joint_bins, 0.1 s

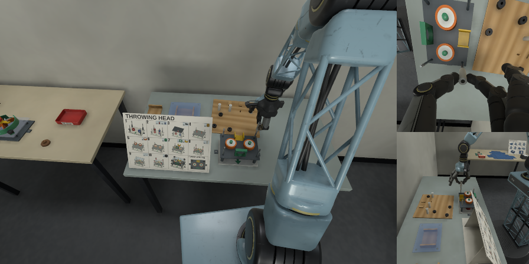R joints 15 25 -5 121 4 33 -15, 578 -183 1011, 2 0 -100, 99 -14 2, 12, tips 0 -19 175, 30 94 177, 0 16 177, -30 95 176. Torso joints 569. Base. Camera 15 194 1714, 61 -8 -79, -12 -99 0

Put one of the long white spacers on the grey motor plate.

128 128 128 129 128 127 128 0 128 128 128 128 128 128 128 128 128 128 128 128 128 128 128 128
